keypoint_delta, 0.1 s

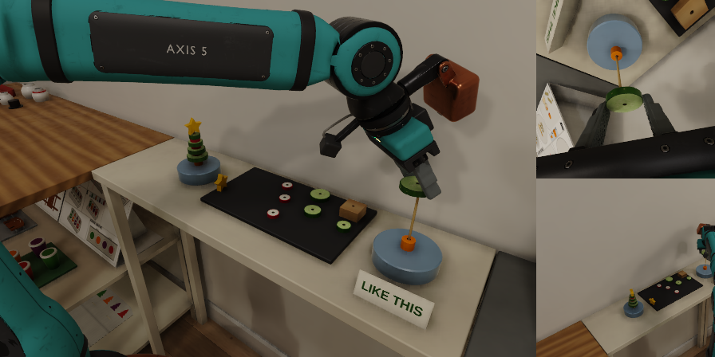R 222 266 456, 54 84 12, -21 0 98, 49. Camera 429, -1 49 87, 100 3 0

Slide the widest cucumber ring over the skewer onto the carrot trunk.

R504502498499500508503500489
